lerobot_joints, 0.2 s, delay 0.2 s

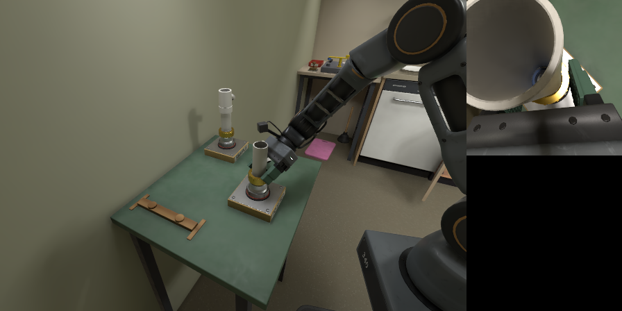R joints 49 32 113 65 59 43, 443 -224 109, 59 51 -62, 65 -76 -1, 60. Torso joints 520. Camera 404 303 513, 18 -81 -55, -98 -21 -1
{"j1.pos": 49.5, "j2.pos": 31.9, "j3.pos": 112.9, "j4.pos": 65.2, "j5.pos": 59.3, "j6.pos": 42.5, "grip.pos": 64, "t1.pos": 519.6}

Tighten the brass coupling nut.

{"j1.pos": 43.1, "j2.pos": 20.9, "j3.pos": 133.2, "j4.pos": 113.9, "j5.pos": 35.7, "j6.pos": 31.0, "grip.pos": 75, "t1.pos": 519.6}
